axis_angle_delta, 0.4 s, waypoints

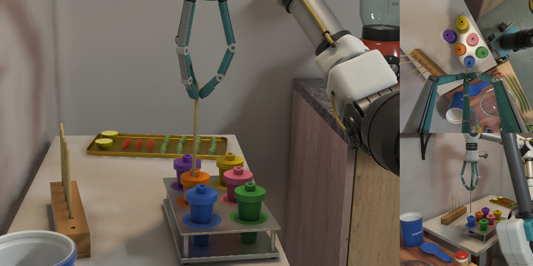R 446 -191 1075, 3 -2 -100, -34 94 -3, 2, tips 0 -7 199, 6 4 199, -7 4 200. Camera 657 807 1301, -20 -94 -28, -98 21 1

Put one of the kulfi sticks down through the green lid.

position: -8.5 0.6 0.3; rotation: 0.55 0.83 -0.04 1.8; gripper: 0.0; thumb: 0.0 0.4 -0.1; index: -0.6 -0.4 -0.2; middle: 0.6 -0.4 -0.2
